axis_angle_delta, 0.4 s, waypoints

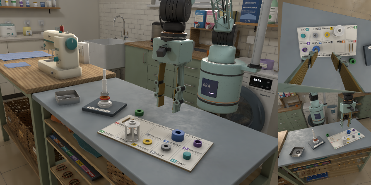R 884 289 140, 0 -1 -100, 5 -100 1, 64. Camera 1529 843 477, -63 -70 -33, -75 66 3

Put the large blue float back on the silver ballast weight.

position: -0.6 5.4 -5.7; rotation: 0.95 -0.30 0.09 0.7
